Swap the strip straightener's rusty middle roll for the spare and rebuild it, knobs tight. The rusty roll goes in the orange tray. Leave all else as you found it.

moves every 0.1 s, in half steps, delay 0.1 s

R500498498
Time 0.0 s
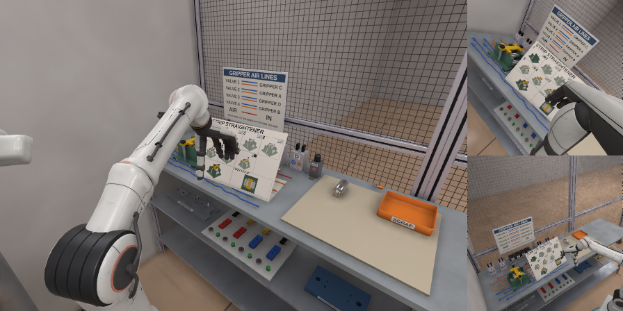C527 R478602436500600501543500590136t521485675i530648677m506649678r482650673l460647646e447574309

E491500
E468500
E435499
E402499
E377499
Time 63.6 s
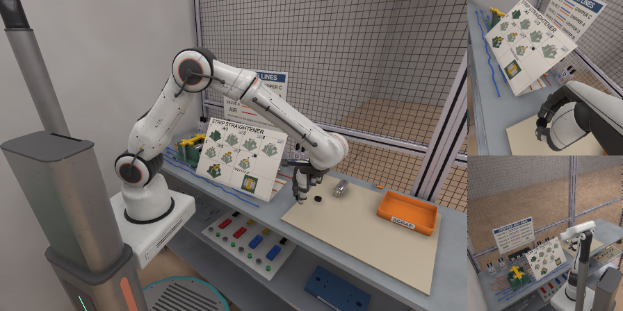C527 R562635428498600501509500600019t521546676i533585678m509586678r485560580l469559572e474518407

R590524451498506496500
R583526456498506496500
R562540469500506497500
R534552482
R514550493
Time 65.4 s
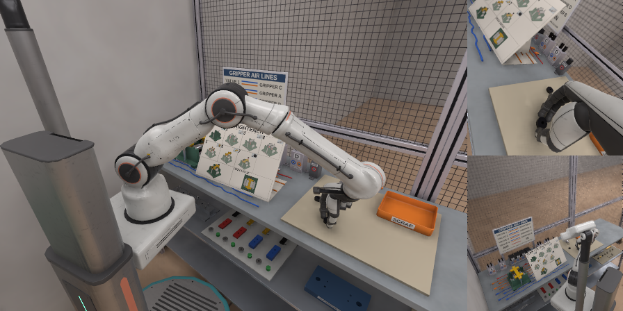C527 R584650416500600500514500599024t521543676i534588678m508588678r486561579l469559572e494540400

Rt500485500i500516499m500511500r500497509l501497507
Rt500487500i500513499m500506500r500498506l501499504
Rt500492500i500506500r500496507l501498508
Rt500499500i500500501r500499508l501499507
Rt500505500
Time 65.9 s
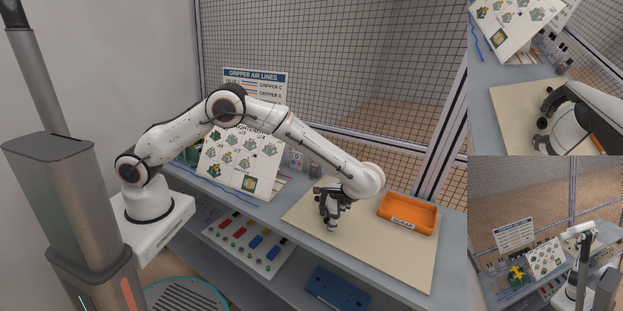C527 R584651416500600500514500599055t521527676i533606677m509601678r486557587l469557579e494540400

Ri500496500r500501504
Rt500502500i500499500m500499500
Rt501508499i500495499m500495499r500501497l500500498
Rt501515498i499492499m500492498r500500496l501500496
Rt502519496i499490498m500491497r500500496
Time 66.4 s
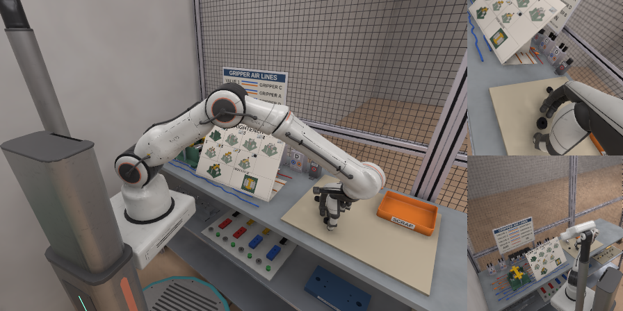C527 R584650416500600500514500599048t521532676i534603678m509599678r486557593l470556585e494540400

Rt501515497i499491499r500500496l501501496
Rt499489502i501504501m500507502r500500503l500500503
Rt498483504m501510503r500500503l500500503
Rt498482503i501507501l500499503
Rt500493501m500503501r500500502l500500501
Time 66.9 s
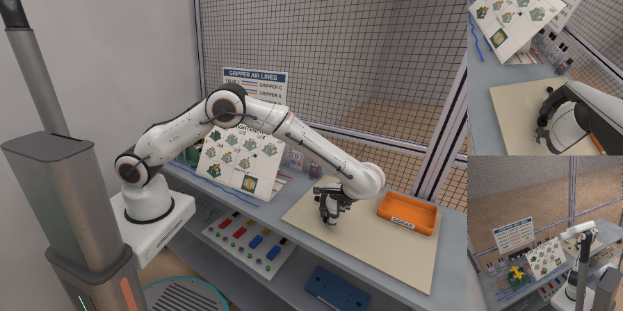C527 R584651416500600500514500599038t522538676i533598678m509598677r486557592l470556583e494540400

R497494500i500499500m500499500l500500501
R497470500
R496442502500502500500t500502500m500498500
R486426509500508500500
R470426519500514500500
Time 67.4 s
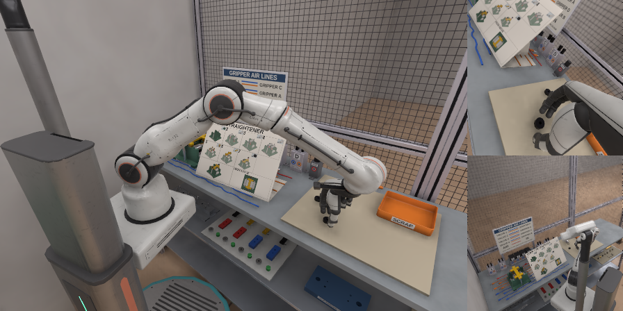C527 R583644416500600500514500599047t521531677i534599678m509600678r486557594l470556585e492536401

R450436530500524500500t500501500
R431448540500532500500
R422456547500534500500
R424456551500536500500
R426458552500536500500
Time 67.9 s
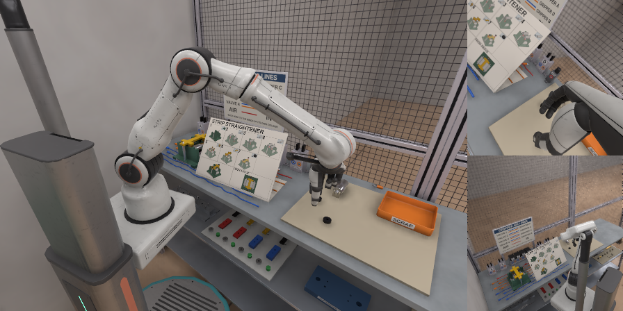C527 R569628425501600500538500593044t521533677i534599678m509599678r486557594l470556585e471516407

R427462553500536500500
R429464555502534501500
R429466557502534501500
R432468560500536500500
R435470560500534500500
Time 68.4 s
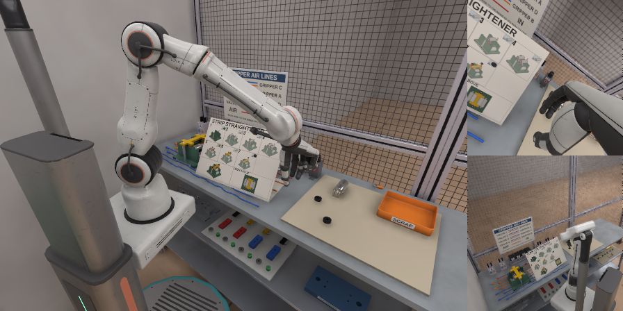C527 R550618440501600501568499574044t521533677i534599678m509599678r486557594l470556585e441503414

R446474553500530500500
R454482547500526500500
R458484543500522500500
R460486540500520500500
R466488536502518501500
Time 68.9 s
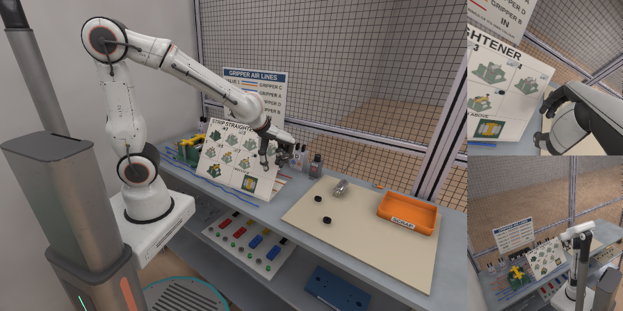C527 R535612454502600500586498551044t521533677i534599678m509599678r486557594l470556585e419501414

R467490535502518501500
R466490536502518501500
R463488537500518500500
R460490537500518500500
R460490537500516500500
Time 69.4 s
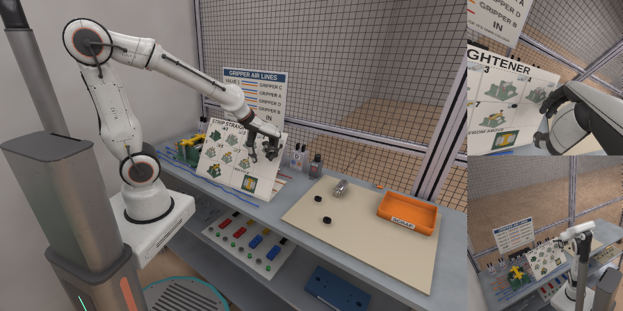C527 R525610464502600500593498535044t521533677i534599678m509599678r486557594l470556585e410502409

R457492537502518501500
R446490543502522501500
R437490551499524502500
R427488556499524502500
R421488561500526500500
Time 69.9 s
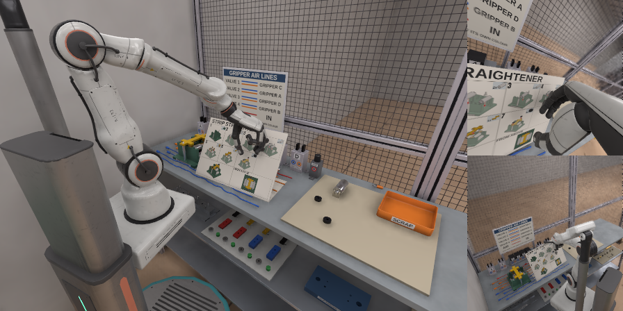C527 R511607476503600500599497516044t521533677i534599678m509599678r486557594l470556585e408503401

R415490561502526501500
R411494560499524504500
R409496559499522504500
R408496558499520504500
R409498556500520506500
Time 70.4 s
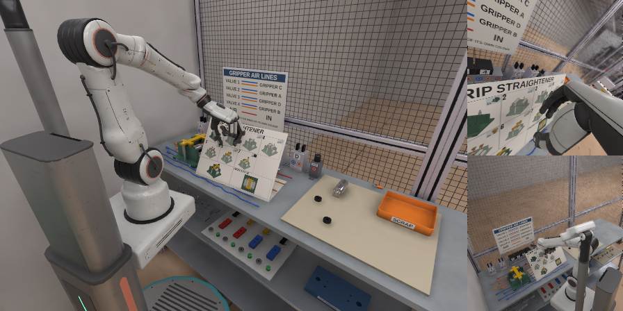C527 R488604492506600500600494492044t521533677i534599678m509599678r486557594l470556585e417502401

R409500556499520507500
R411502560498520506500
R412504564499520504500
R420508568500522506500
R426512573500522506500
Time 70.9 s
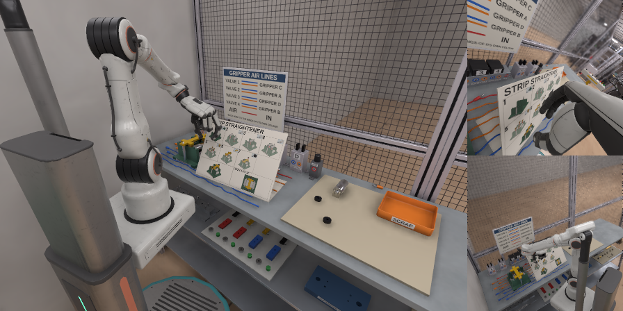C527 R463603509506600499596494472044t521533677i534599678m509599678r486557594l470556585e422501419

R432516581499522504500
R438520587499522504500
R450526591500522506500
R461530593500524506500
R473534596500522503500
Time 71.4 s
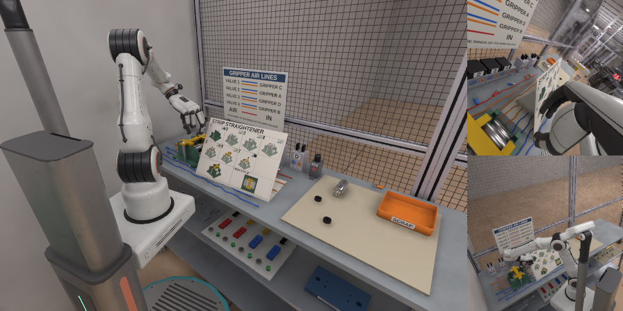C527 R445607531505600498587494452044t521533677i534599678m509599678r486557594l470556585e419508448

R483536596500520503500
R492534583502518504500
R497528564502514504500
R500516537503508503500
R501508514
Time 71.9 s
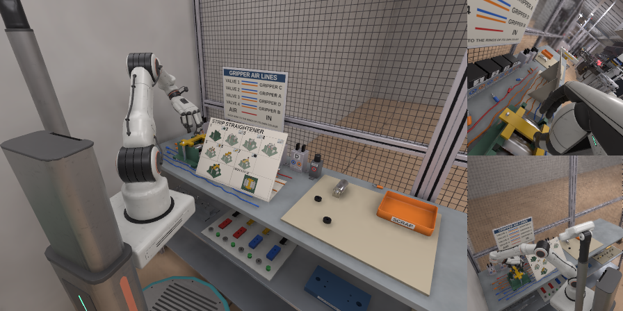C527 R440615555505600496577493436044t521533677i534599678m509599678r486557594l470556585e417526476

hold
hold
R501498498
hold
hold
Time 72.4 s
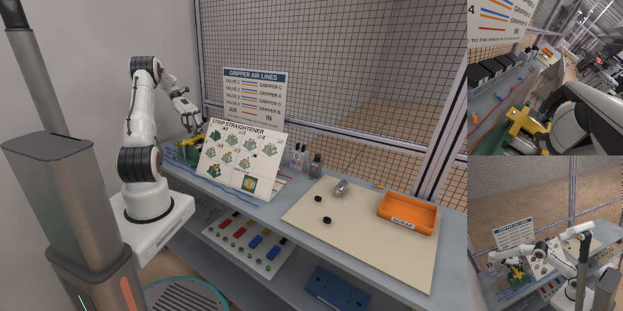C527 R440616557504600497576495435044t521533677i534599678m509599678r486557594l470556585e417527477

R501498498
hold
R501498498
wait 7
R501498496
hold
hold
R501520498
R501542498
R503550497
R501538496502500501500
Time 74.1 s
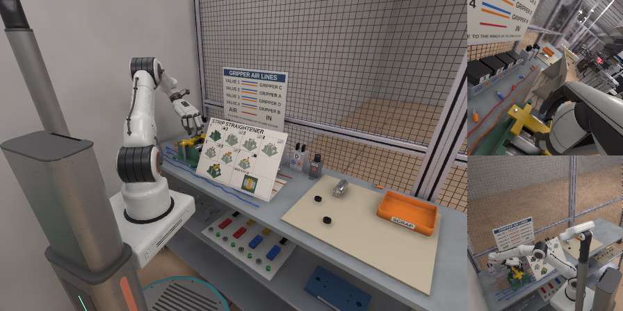C527 R440621558504600497576495435044t521533677i534599678m509599678r486557594l470556585e417529479

R501518496
R501502498
hold
hold
Rt500503500i500498500m500497500
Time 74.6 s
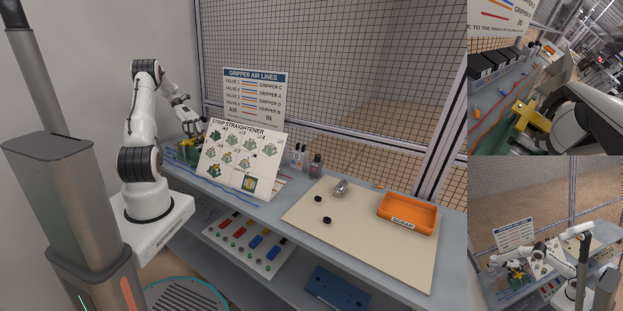C527 R440627558503600497576496435044t521533677i534599678m509599678r486557594l470556585e417530480

Rt500505500i500496500m500495500
Rt500505500i500496500m500495500
Rt500505500i500496500m500495500
Rt500504500i500496500m500495500
Rt500504500i500496500m500495500
Rt500504500i500495500m500495500
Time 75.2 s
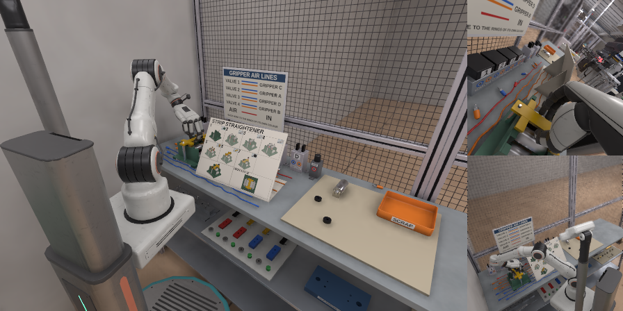C527 R440627558503600497576496435031t522540677i534593678m509592678r486557594l470556585e417530480

Rt500504500i500495500m500500499
Rt499500500i499500500m500498499
Rt500510497i499496498m500494497r500500498l501500499
Rt502520494i499491497m499489496r500500496l501500496
Rt503527491i499487496m499486495r500500496
Rm499486495r500500496l501501496
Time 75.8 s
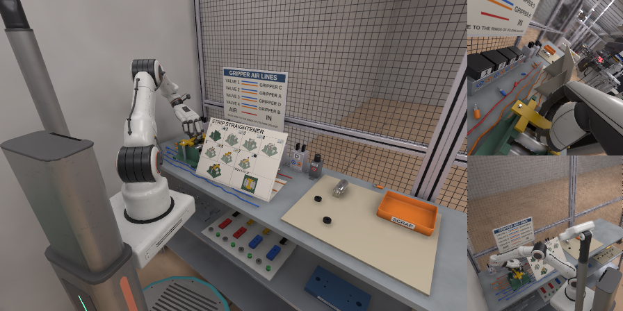C527 R440627558503600497576496435025t521543676i533590678m509590678r486557592l470556583e417530480

Rr500500496l501501496
Rr500500496
Rr500501496l500501497
Rr499501496l500501497
hold
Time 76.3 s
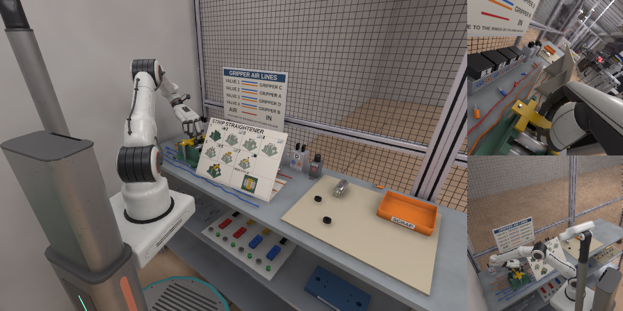C527 R440627558503600497576496435024t522544676i534589678m509589678r487557586l470557577e417530480

R501488496r499501496l500501497
R501480496
R501474498
R501470498r500502499l500501498
R501464498
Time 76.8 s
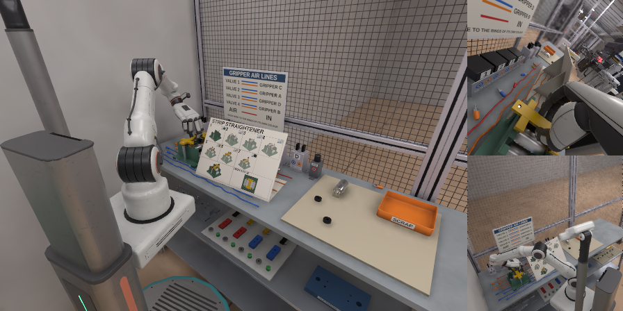C527 R440624558503600497576496435024t522544676i534589678m509589678r486558581l469558574e417529479

R500464497
R500476497r499502499
hold
R503496497
hold
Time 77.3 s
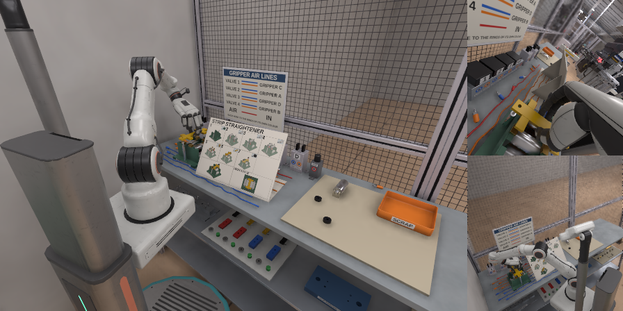C527 R440619558503600497576496435024t522544676i534589678m509589678r485561580l469559572e417528478

hold
hold
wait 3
R498474475
R494450449500498500500
R492432430501494498500
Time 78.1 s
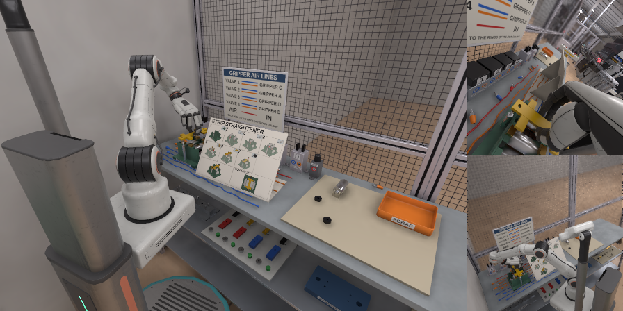C527 R440616555503600497576496435024t522544676i534589678m509589678r485561580l469559572e417526476

R493426420500494500500
R498426416500496500500
R505430415498496499500
R512436410497496497500
R519442408498496499500
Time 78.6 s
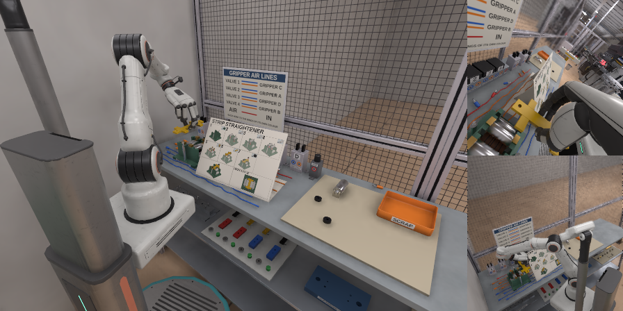C527 R440598533504600500579497439024t522544676i534589678m509589678r485561580l469559572e418510453

R534450405
R547460406
R559478414497500497500
R569492420
R578506425497502497500t501526491
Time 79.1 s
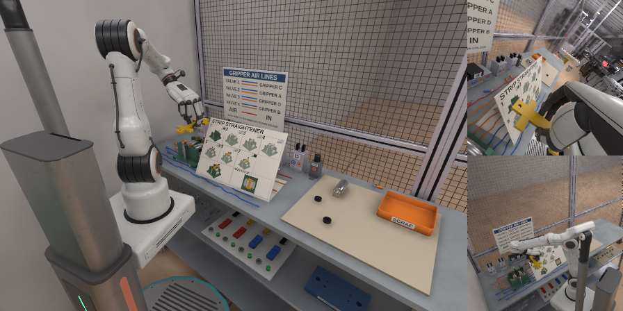C527 R451589509504600501581497441024t522544676i534589678m509589678r485561580l469559572e422502426

R583514432497504497500
R585518436
R586520437498504496500
R585520439
R585520436500502497500
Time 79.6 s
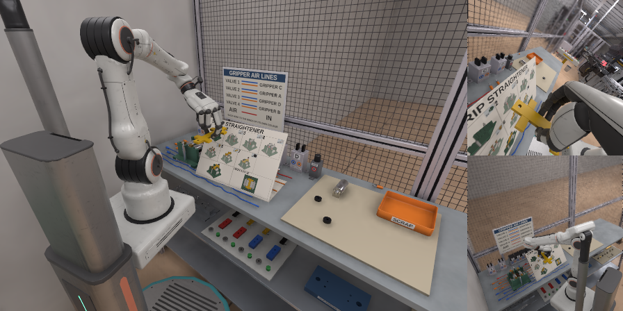C527 R474595491505600500579496439024t522544676i534589678m509589678r485561580l469559572e422501412

R583516435501502496500
R583516432
R583514432
R582514430498502496500
R582512430
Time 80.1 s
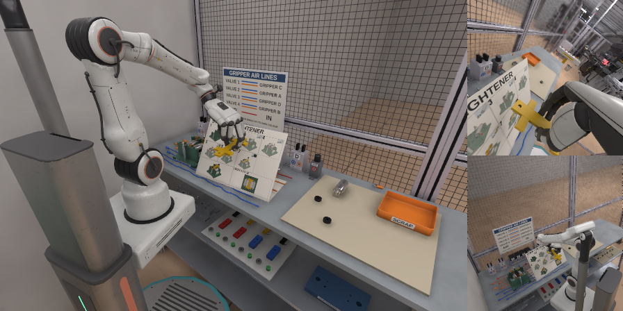C527 R497601473505600501579497438024t522544676i534589678m509589678r485561580l469559572e417502405

R581512428500502494500
R580510429
R577508429
R579510431
R580514432
